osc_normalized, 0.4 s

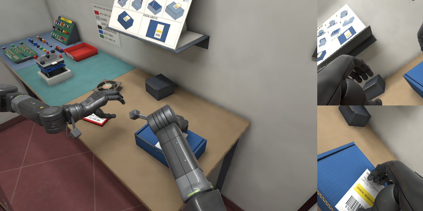R 549 -97 83, 3 1 -100, 94 33 3, 63, tips 15 8 124, 21 84 125, 4 88 125, -13 89 122, -28 91 108. L 483 117 152, 70 -13 -70, -69 12 -71, 50, tips 15 -14 124, 21 -79 125, 4 -79 125, -12 -80 121, -28 -82 109. Base. Camera 167 -395 643, 56 52 -64, 66 -75 -3

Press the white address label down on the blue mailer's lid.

[0.001, -0.002, -0.012, -0.007, -0.004, -0.009, -0.34, 0.000, -0.060, 0.000, 0.001, 0.035, 0.000, -0.001, 0.019, -0.001, 0.000, 0.000, 0.000, 0.000, 0.000, 0.000, 0.000, 0.000, 0.000, 0.000, 0.000, 0.000, -0.03, 0.000, 0.000, 0.000, 0.000, 0.000, 0.000, 0.000, 0.000, 0.000, 0.000, 0.000, 0.000, 0.000, 0.000, 0.000, 0.000, 0.000, 0.000]
